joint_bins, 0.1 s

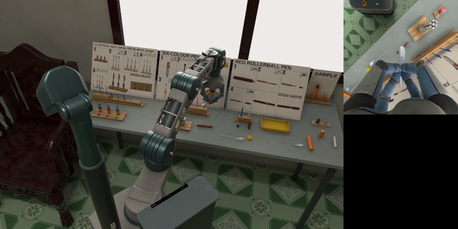R joints 53 12 46 54 1 80 -23, 365 -592 198, 0 0 -100, 73 -69 0, 5, tips 0 -11 156, 12 0 156, 0 12 156, -12 0 156. Torso joints 585. Base. Camera -493 250 1181, 61 -42 -68, -57 -82 -1

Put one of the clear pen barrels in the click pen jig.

126 131 122 138 123 122 127 0 128 128 128 128 128 128 128 128 128 128 128 128 128 128 128 128
